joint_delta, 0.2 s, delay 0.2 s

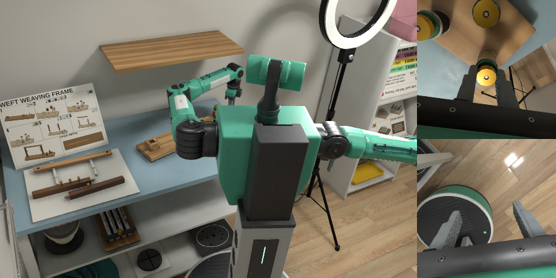R joints 0 80 -24 137 -115 81 -120, 336 -373 6, 0 0 -100, -16 -99 0, 76. L joints 82 8 -82 60 80 -92 116, 716 8 102, 0 -1 -100, 91 -42 0, 27. Torso joints 575. Base. Camera -1032 308 1151, 81 -9 -58, -7 -100 5

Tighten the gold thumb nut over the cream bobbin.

R500500500501500500501500 L510504479504519514008473 B500500500
